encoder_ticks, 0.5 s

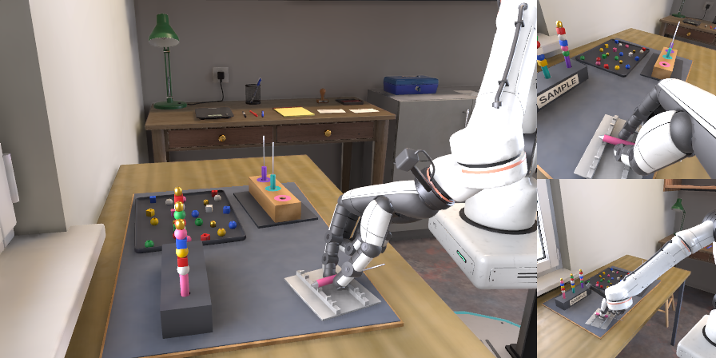R joints -57 16 113 -73 76 141, 502 337 40, 43 19 -88, 40 -92 0, 0, tips 21 50 176, 23 78 178, 9 61 101, -14 57 90, -30 57 81. Torso joints 329. Base. Camera 623 981 427, -2 -94 -33, -100 2 0
1398,2230,3333,1215,2916,3650,0,21,50,176,23,78,178,9,61,101,-14,57,90,-30,57,81,329,0,0,2048

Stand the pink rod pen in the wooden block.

1449,2199,3285,1263,2983,3427,0,22,61,173,25,70,175,9,62,93,-14,58,83,-30,58,76,329,0,0,2048
